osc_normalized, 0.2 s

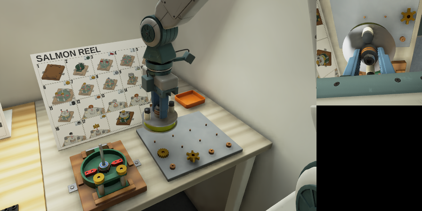R 514 -4 916, -1 0 -100, -100 -1 1, 32. Base. Camera 53 256 1268, 74 -41 -53, -49 -87 -1

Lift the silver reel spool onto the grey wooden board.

[0.025, -0.189, -0.159, 0.000, 0.000, 0.000, 0.61, 0.000, 0.000, 0.000]
